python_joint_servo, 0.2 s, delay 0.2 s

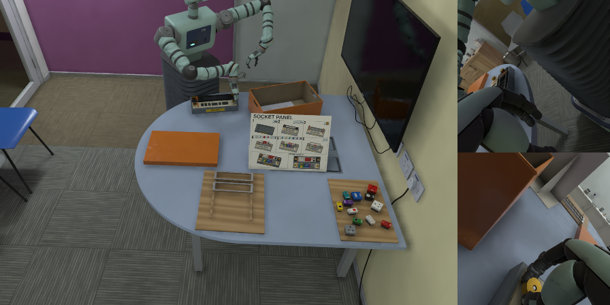R joints 76 17 -76 87 78 -126 159, 503 17 59, 0 0 -100, 85 -52 0, 12, tips 5 27 103, 18 47 104, 9 56 106. L joints 65 102 -81 125 146 -58 -71, 321 301 130, 0 -1 -100, 17 99 -1, 37, tips 13 -14 104, 20 -64 106, 5 -64 105. Torso joints 218. Base. Camera 2023 -1200 1419, -58 45 -68, 60 80 2
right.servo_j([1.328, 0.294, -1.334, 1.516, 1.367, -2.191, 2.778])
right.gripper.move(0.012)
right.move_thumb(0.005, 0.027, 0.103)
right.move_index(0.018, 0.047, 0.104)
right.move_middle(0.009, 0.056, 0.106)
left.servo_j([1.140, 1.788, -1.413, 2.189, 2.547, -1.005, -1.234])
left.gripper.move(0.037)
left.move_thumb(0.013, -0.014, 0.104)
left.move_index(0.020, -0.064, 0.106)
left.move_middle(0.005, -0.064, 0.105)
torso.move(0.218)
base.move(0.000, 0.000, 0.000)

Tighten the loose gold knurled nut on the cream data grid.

right.servo_j([1.336, 0.267, -1.331, 1.478, 1.459, -2.287, 2.926])
right.gripper.move(0.000)
right.move_thumb(0.018, 0.061, 0.087)
right.move_index(0.017, 0.032, 0.097)
right.move_middle(0.004, 0.035, 0.095)
left.servo_j([1.138, 1.795, -1.414, 2.197, 2.547, -1.001, -1.239])
left.gripper.move(0.038)
left.move_middle(0.006, -0.064, 0.105)
base.move(0.000, 0.000, -0.001)
